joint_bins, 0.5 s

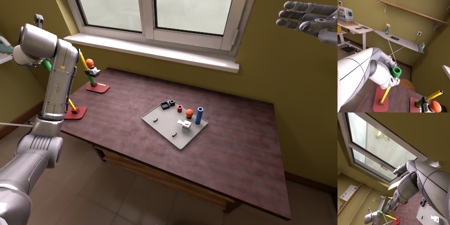R joints 23 68 8 115 -73 35 -105, 536 -238 541, 12 99 8, 99 -12 -2, 104, tips 9 -10 133, 25 112 135, 7 113 135, -11 113 131. L joints 38 36 5 99 -18 -105 109, 669 588 340, 73 25 -64, 33 -95 0, 21, tips 15 -32 134, 26 -69 136, 7 -70 135, -11 -47 60. Torso joints 722. Base. Camera 136 7 622, 69 7 -72, 9 -100 0

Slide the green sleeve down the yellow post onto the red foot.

128 128 128 128 128 128 128 255 128 128 128 128 128 128 128 128 128 128 128 128 124 126 129 124 126 133 132 17 128 128 128 128 128 128 128 128 128 128 128 128 128 128 128 128
